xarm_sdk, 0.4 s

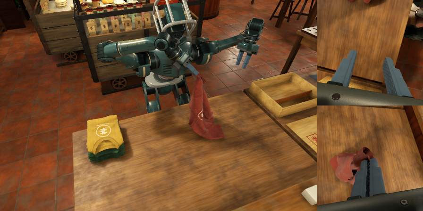R 447 -46 1173, 32 64 -69, 91 -1 42, 2. L 359 286 1095, 17 -26 -95, -98 -1 -18, 43. Base. Camera 1132 -439 1691, -70 22 -68, 31 95 -2
right.set_servo_cartesian([447.1, -46.0, 1172.6, 149.0, -35.9, 109.1])
right.set_gripper_position(15)
left.set_servo_cartesian([358.8, 286.3, 1094.8, -169.3, -14.9, -92.5])
left.set_gripper_position(335)
base.move(0.0, 0.0, 0.0)

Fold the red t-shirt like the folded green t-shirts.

right.set_servo_cartesian([447.3, -45.8, 1172.4, 148.9, -35.9, 109.1])
right.set_gripper_position(0)
base.move(0.0, -0.1, 0.0)
